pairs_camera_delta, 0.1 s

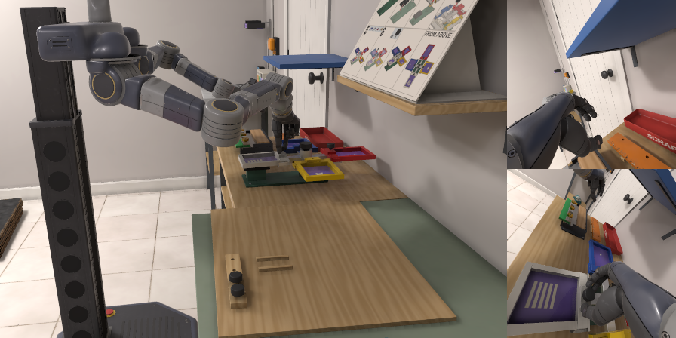R 86 -68 1544, 2 95 30, 25 -30 92, 30, tips 15 24 124, 24 69 125, 6 69 125, -10 40 65, -22 39 59. L 36 -251 1956, 56 59 58, -14 76 -64, 33, tips 15 -23 124, 24 -71 125, 7 -71 125, -10 -41 66, -21 -39 60. Base. Camera 517, -2 -95 -31

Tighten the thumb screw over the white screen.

R: position x=+0 y=+1 z=+0 rotation rx=-0.5 ry=-21.9 rz=-7.0 grip=-1 thumb thumb_x=+0 thumb_y=+0 thumb_z=+0 index index_x=+0 index_y=+0 index_z=+0 middle middle_x=+0 middle_y=+0 middle_z=+0 ring ring_x=+0 ring_y=+0 ring_z=+0 little little_x=+0 little_y=+0 little_z=+0 | L: position x=+0 y=+0 z=+0 grip=+1 thumb thumb_x=+0 thumb_y=-1 thumb_z=+0 index index_x=+0 index_y=+1 index_z=+0 middle middle_x=+0 middle_y=+0 middle_z=+0 ring ring_x=+0 ring_y=+0 ring_z=+0 little little_x=+0 little_y=+0 little_z=+0 | base forward=+0 left=+0 turn_left=+0.0
